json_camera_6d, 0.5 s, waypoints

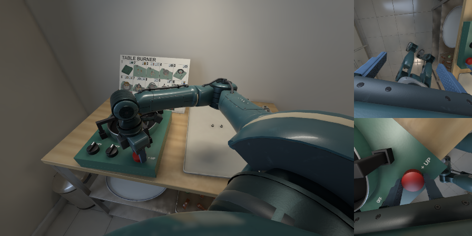R -133 127 467, -1 77 64, 67 48 -56, 45. L -373 118 50, 0 77 64, 49 -56 67, 110. Base. Head -41 40. Camera 1333, 0 -77 -64
{"right": {"position": [-0.133, 0.127, 0.467], "rotation": [0.740, -0.429, 0.518, 0.672, 0.479, -0.564], "gripper": 0.045}, "left": {"position": [-0.373, 0.118, 0.050], "rotation": [-0.873, -0.317, 0.371, 0.488, -0.559, 0.670], "gripper": 0.110}, "base": [0.000, 0.000, 0.000], "head": [-0.713, 0.697]}

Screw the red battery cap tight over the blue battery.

{"right": {"position": [-0.133, 0.126, 0.467], "rotation": [0.769, -0.409, 0.492, 0.639, 0.497, -0.587], "gripper": 0.055}, "left": {"position": [-0.373, 0.118, 0.050], "rotation": [-0.870, -0.318, 0.377, 0.493, -0.559, 0.666], "gripper": 0.110}, "base": [0.000, 0.000, 0.000], "head": [-0.713, 0.697]}
